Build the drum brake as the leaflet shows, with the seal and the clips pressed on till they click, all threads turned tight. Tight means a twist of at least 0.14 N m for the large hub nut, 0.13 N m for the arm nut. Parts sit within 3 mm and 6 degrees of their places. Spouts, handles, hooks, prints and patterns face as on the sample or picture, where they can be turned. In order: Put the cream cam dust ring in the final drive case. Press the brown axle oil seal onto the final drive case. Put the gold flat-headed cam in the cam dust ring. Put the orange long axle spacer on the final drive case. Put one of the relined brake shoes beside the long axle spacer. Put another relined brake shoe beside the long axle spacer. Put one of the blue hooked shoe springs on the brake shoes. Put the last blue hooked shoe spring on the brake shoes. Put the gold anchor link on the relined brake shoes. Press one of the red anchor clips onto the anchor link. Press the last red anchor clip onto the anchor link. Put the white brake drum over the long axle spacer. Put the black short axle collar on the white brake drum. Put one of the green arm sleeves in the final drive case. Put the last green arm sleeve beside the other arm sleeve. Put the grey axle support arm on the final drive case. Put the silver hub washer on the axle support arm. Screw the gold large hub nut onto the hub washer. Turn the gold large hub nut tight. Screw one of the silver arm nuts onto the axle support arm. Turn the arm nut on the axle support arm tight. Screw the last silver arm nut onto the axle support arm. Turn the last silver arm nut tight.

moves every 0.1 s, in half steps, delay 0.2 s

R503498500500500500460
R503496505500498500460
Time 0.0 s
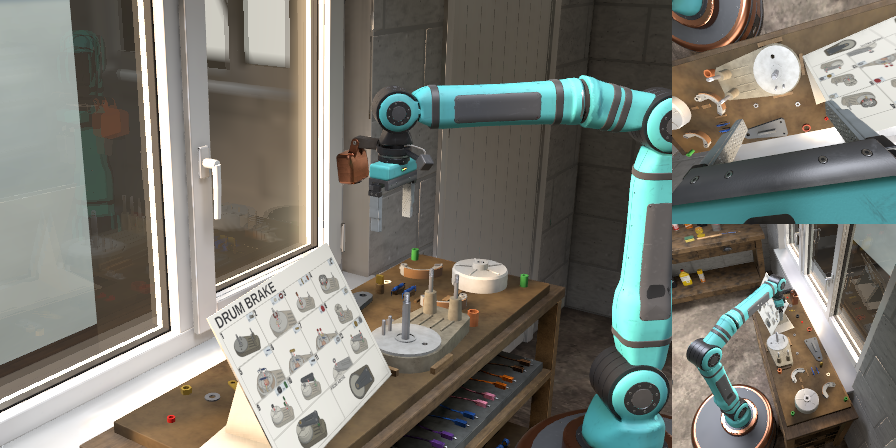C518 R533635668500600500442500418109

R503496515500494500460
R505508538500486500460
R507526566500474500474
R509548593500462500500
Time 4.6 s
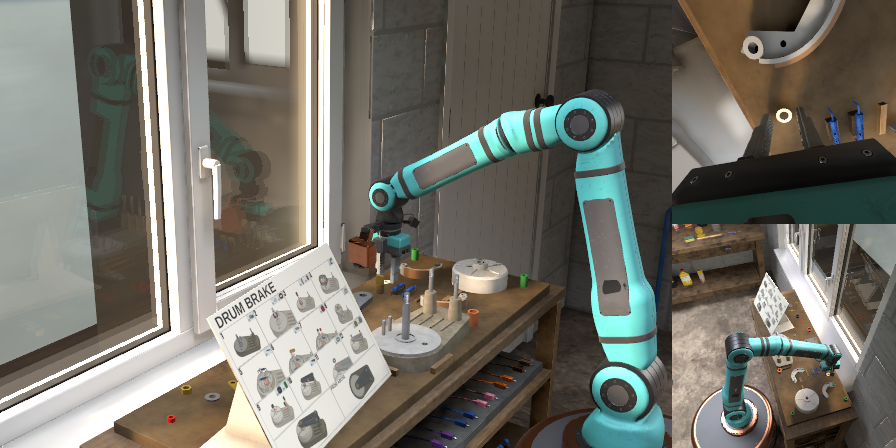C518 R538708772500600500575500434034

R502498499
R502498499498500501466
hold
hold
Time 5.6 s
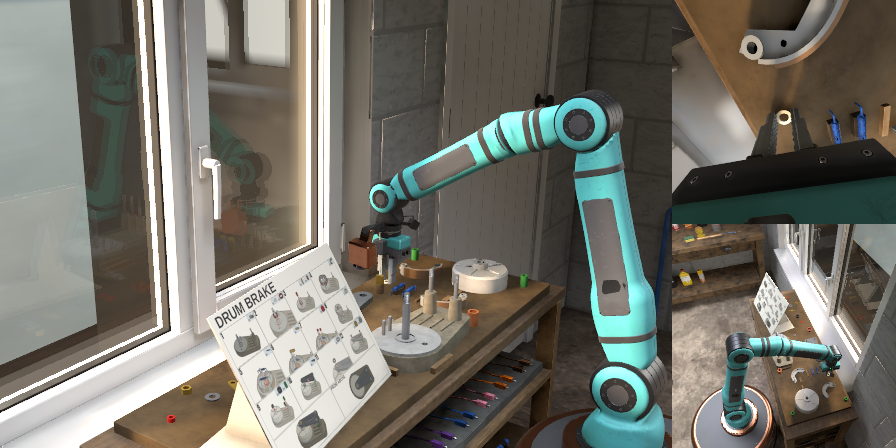C518 R538709772500600499575500434019

R531432454500482500500
R549426424500472500500
R559428401500464500500
R564430385500458500500
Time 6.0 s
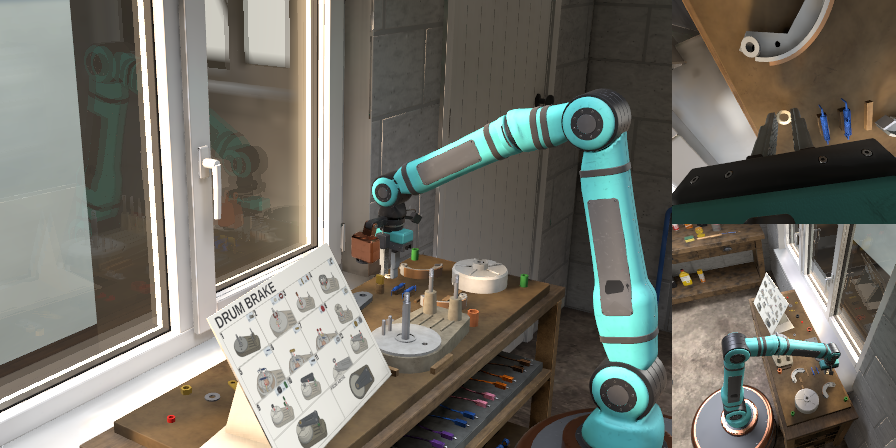C518 R542699766499600500580500440019

R562432377500456500500
R558432373499454498500
R553432370499454498500
R546430367499454498500
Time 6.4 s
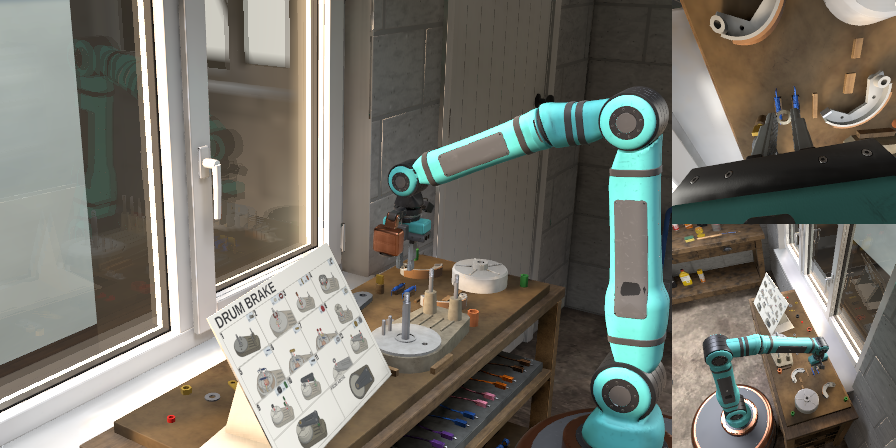C518 R551690750499600500591501458019

R540430367498454501500
R532430364498452501500
R528432363498452498500
R520442360498450498500
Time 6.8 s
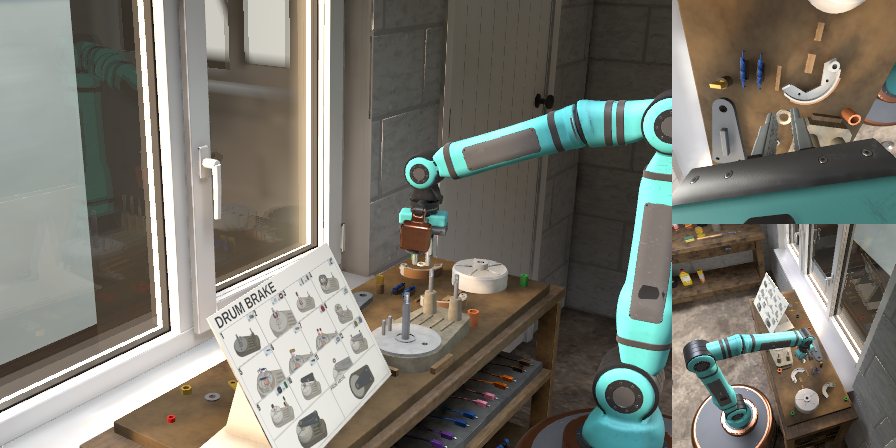C518 R558679730499600500598501482019

R513458357498450500500
R504490356498450500500
R496518358498452500500
R490544360498452500500
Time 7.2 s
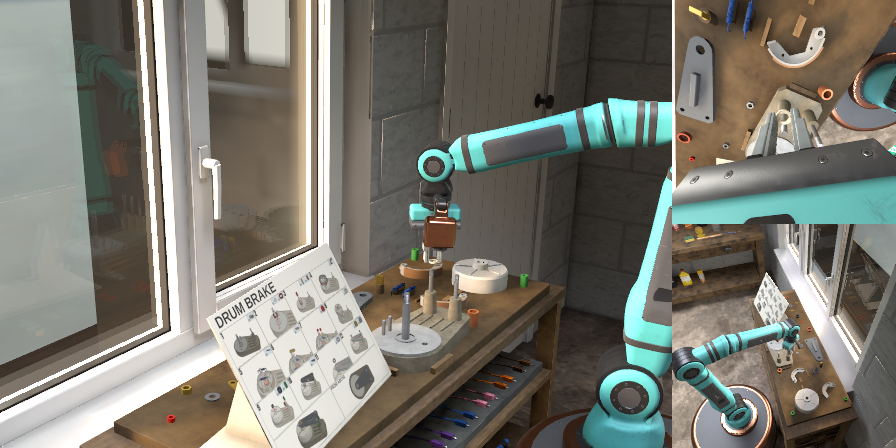C518 R560671708500600500600500509019

R482560360498454500500
R477568361498454499500
R472570364498456499500
R468574371498458499500
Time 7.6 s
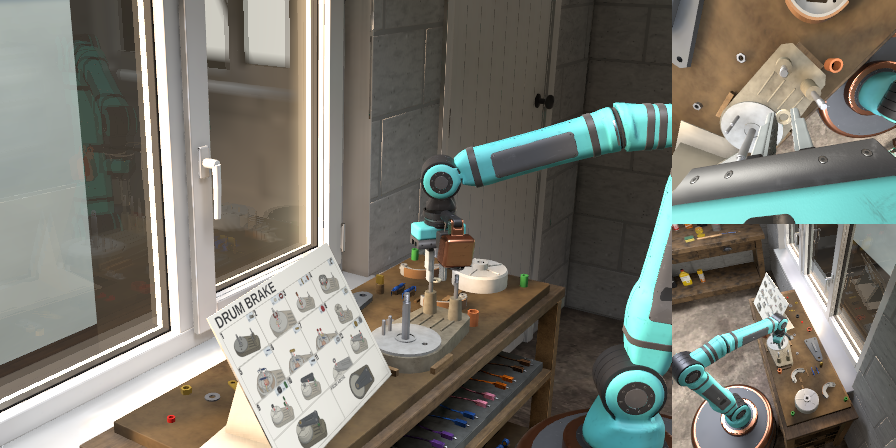C518 R559677686500600500594500534019

R467574383497462501500
R474568410497470501500
R481554439497480501500
R491534467
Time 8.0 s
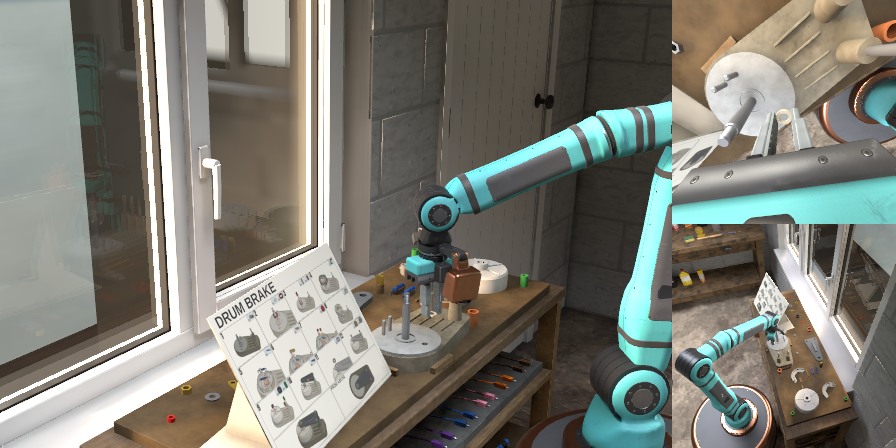C518 R554689666500600500584499555019

R496518485
R499506494
hold
hold
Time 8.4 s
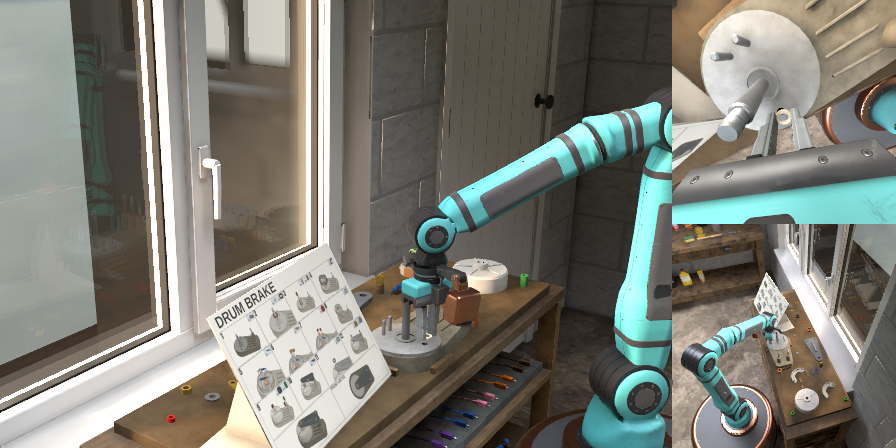C518 R552695660500600499580500560019

hold
R500500500
R500504500
R499510502
R499514502
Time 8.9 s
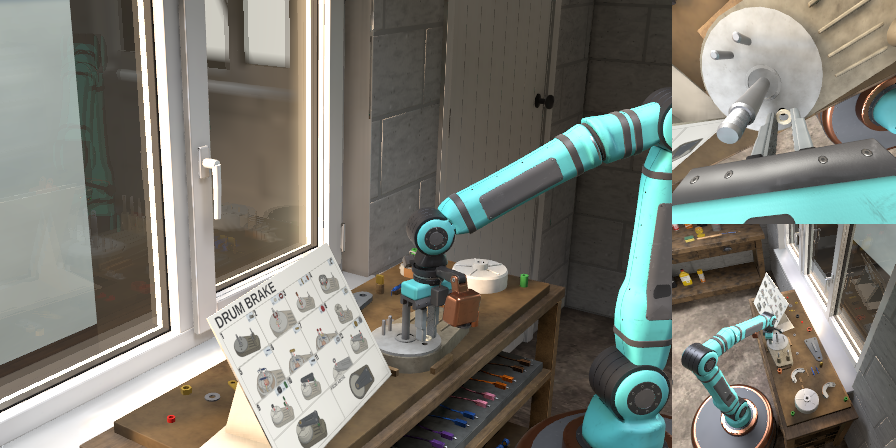C518 R552696660500600499580500560019

R499514502
R500510500
hold
hold
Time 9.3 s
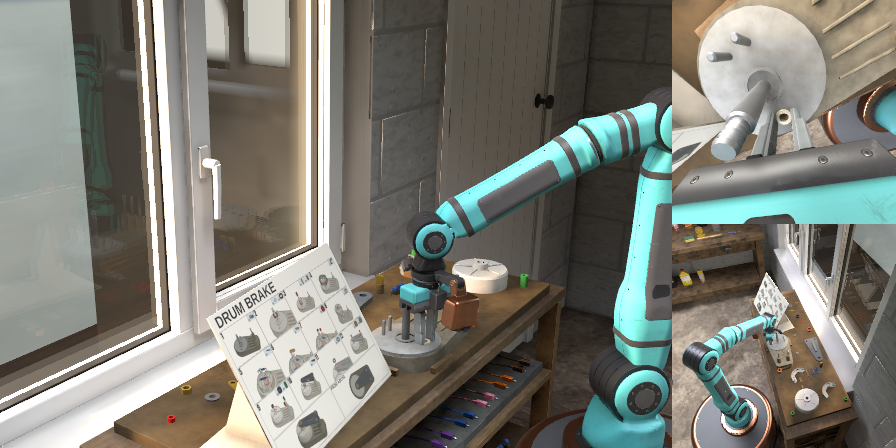C518 R551698660500600499580500560019

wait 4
R502498501
R503498502
hold
hold
hold
R503498500500500500511
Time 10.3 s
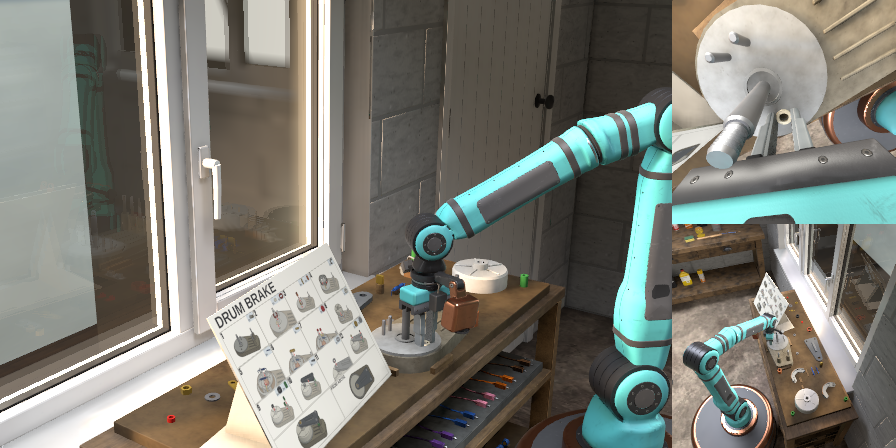C518 R551698661500600499580500560019

hold
hold
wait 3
R502494501
R502478501
